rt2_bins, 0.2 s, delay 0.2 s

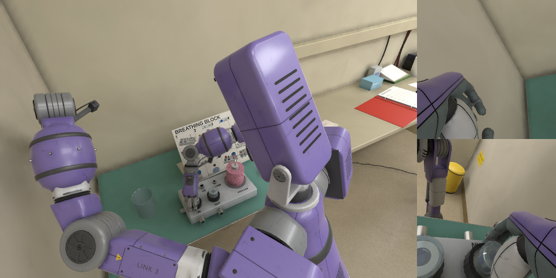R 414 -107 77, 1 -1 -100, -45 89 -2, 52, tips 15 16 124, 24 83 125, 6 83 125, -10 40 62. L 598 175 485, 0 0 -100, -100 1 0, 12, tips 17 -28 106, 17 -66 108, 6 -43 74, -10 -41 66. Base. Camera -41 357 910, 48 -63 -61, -82 -56 -7

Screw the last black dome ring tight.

0 128 128 129 129 129 73 158 128 128 128 128 128 128 128 128 128 128 129 126 128 128 128 128 128 128 222 128 128 128 128 128 128 128 128 128 128 128 128 128 128 128
